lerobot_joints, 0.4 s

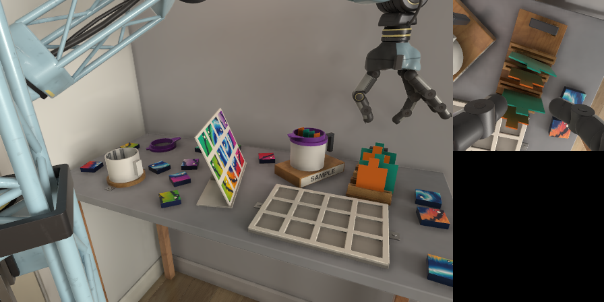R joints 79 55 -31 53 26 77 27, 27 -878 195, 0 0 -100, -65 -76 1, 44, tips 0 -35 176, 30 125 157, 0 32 178, -30 125 157. Torso joints 445. Base. Camera -460 -209 420, 84 -38 -39, -43 -90 -5
{"j1.pos": 78.9, "j2.pos": 55.4, "j3.pos": -31.1, "j4.pos": 53.2, "j5.pos": 25.7, "j6.pos": 76.7, "j7.pos": 26.7, "grip.pos": 29, "thumb_x.pos": 0.0, "thumb_y.pos": -34.8, "thumb_z.pos": 175.9, "index_x.pos": 30.3, "index_y.pos": 124.8, "index_z.pos": 156.7, "middle_x.pos": 0.0, "middle_y.pos": 32.4, "middle_z.pos": 178.1, "ring_x.pos": -30.3, "ring_y.pos": 124.8, "ring_z.pos": 156.7, "t1.pos": 444.9, "forward.pos": 0.0, "left.pos": 0.0, "turn_left.pos": 0.0}

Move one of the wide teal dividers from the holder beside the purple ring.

{"j1.pos": 78.2, "j2.pos": 60.5, "j3.pos": -33.6, "j4.pos": 49.8, "j5.pos": 29.4, "j6.pos": 76.2, "j7.pos": 46.8, "grip.pos": 29, "thumb_x.pos": 0.0, "thumb_y.pos": -34.7, "thumb_z.pos": 176.2, "index_x.pos": 30.3, "index_y.pos": 124.9, "index_z.pos": 156.6, "middle_x.pos": 0.0, "middle_y.pos": 32.7, "middle_z.pos": 178.2, "ring_x.pos": -30.3, "ring_y.pos": 124.9, "ring_z.pos": 156.6, "t1.pos": 445.0, "forward.pos": 0.0, "left.pos": 0.0, "turn_left.pos": 0.0}
